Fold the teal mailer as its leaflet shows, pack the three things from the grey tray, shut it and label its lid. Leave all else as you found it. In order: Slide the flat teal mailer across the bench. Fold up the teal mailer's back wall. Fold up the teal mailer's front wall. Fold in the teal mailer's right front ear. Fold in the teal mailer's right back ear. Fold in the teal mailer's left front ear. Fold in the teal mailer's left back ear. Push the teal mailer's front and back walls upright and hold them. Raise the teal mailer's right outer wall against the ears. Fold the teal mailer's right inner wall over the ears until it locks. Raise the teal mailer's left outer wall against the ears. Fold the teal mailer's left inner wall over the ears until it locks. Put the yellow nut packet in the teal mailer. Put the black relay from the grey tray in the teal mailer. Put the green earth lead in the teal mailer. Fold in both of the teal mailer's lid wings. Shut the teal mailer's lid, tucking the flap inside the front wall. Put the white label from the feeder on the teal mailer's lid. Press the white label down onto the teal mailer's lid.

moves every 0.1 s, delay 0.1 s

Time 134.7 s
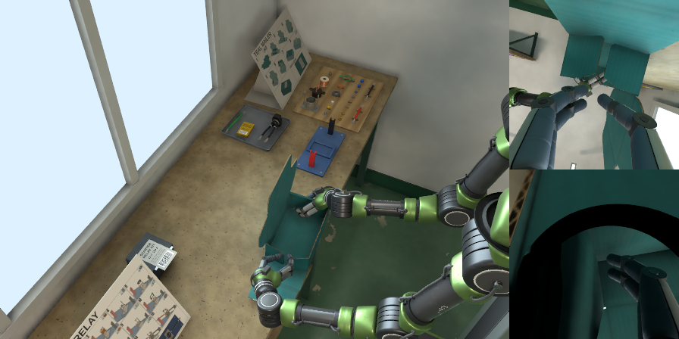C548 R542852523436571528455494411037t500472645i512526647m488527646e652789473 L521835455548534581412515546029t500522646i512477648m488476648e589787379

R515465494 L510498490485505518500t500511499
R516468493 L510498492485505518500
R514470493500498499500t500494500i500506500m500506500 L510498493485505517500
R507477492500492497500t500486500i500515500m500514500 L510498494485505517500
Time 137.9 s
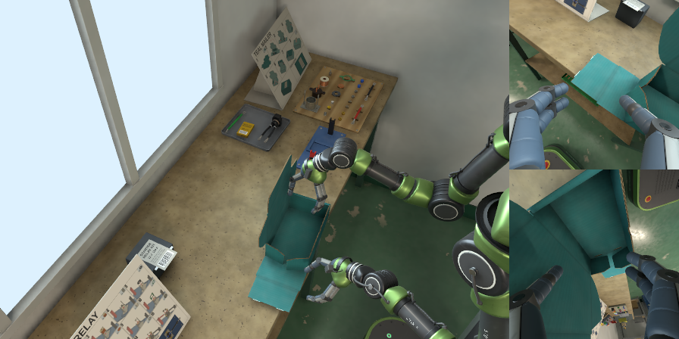C548 R539817501474592470574498433092t500445646i512554647m488554647e645787477 L541836434423563503494487599074t500546646i512455647m488455647e631784343

L503500497498504505500
hold
hold
hold
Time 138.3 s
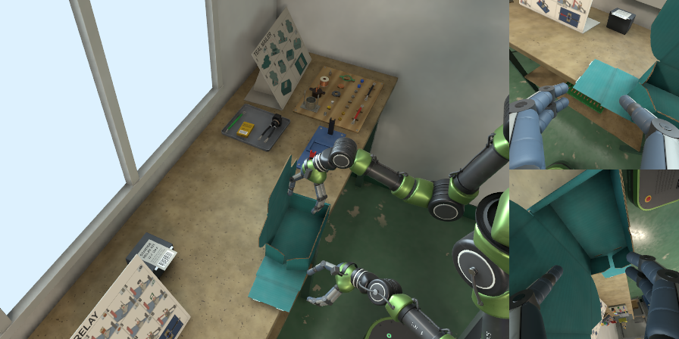C548 R539817501474592470574498433092t500445646i512554647m488554647e645787477 L542836432417556506502491600074t500546646i512455647m488455647e632782341

hold
R494498483500497499500t500501500i500499500m500498500
R487496466501495498500t500503500
R482495454501493498500t500511500i500493500m500492500
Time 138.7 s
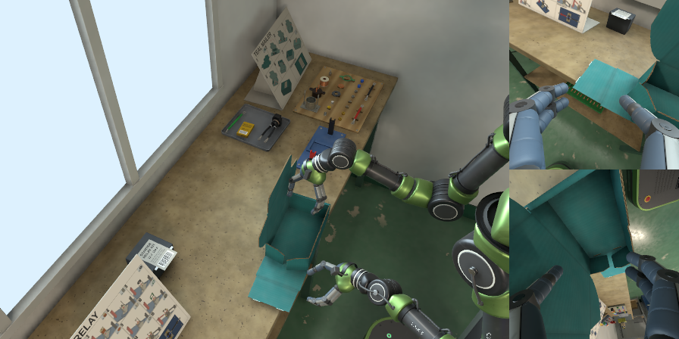C548 R538817499475592469575498434091t500445646i512554647m488553647e644787477 L542836432417556506502491600074t500546646i512455647m488455647e632782341

R481495451501493498500t500505500i500496500m500495500
R481494451501493498500t500504500i500496500m500495500
R481493451501493498500t500503500i500496500m500496500
R481494451501492497500i500496500m500496500
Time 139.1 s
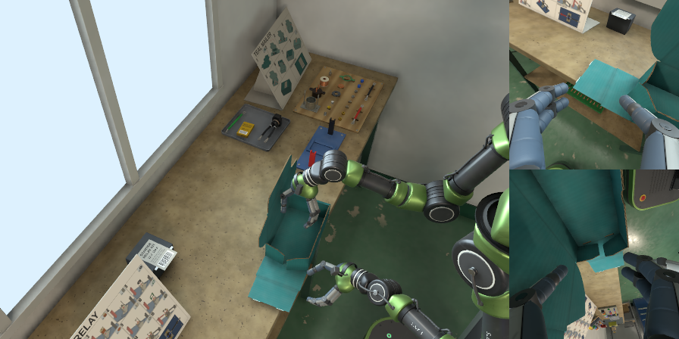C548 R531815482480593469580497440079t500452646i512549647m488547647e639786475 L542836432417556506502491600074t500546646i512455647m488455647e632782341

R481494451500492497500t500505500i500496500m500495500
R481494451500492498500i500495500m500496500
R482494454501493498500
R488495468t500503500i500498500m500498500
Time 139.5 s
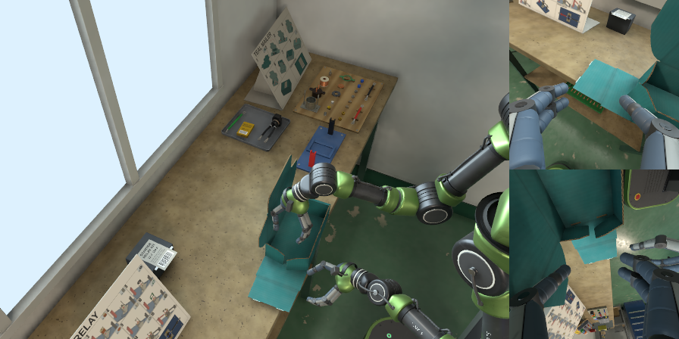C548 R524813465487594468585495448069t500457646i512544647m488542647e630783471 L542836432417556506502491600074t500546646i512455647m488455647e632782341

R495497484t500507500i500496500m500495500
R500499496t500500499i500498500m500499500
Rt500498500
Rm500502500
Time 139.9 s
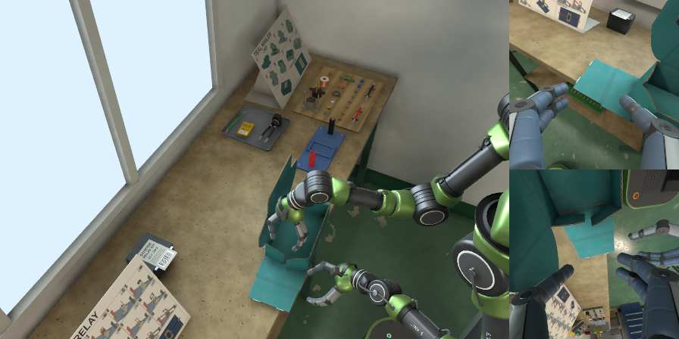C548 R521813459488594469587494450063t500460645i512541647m488539647e626782469 L542836432417556506502491600074t500546646i512455647m488455647e632782341

hold
hold
R501499501
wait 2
R502501501 L501501500
R501506500e500507500 L501506500e499507501
